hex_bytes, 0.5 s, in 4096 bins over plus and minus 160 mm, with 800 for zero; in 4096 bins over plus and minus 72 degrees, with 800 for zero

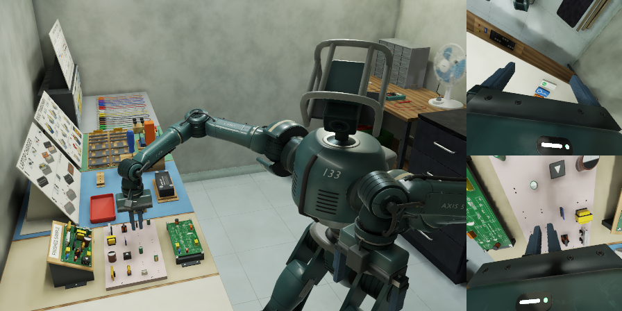R -318 808 1159, 0 100 0, -96 0 -29, 13. L 238 549 575, 0 100 0, 56 0 -83, 110. Base. Camera 865, 0 43 90, 100 0 0

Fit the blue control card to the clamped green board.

86C9CD8D8800800800E25800800800800800800000800800800
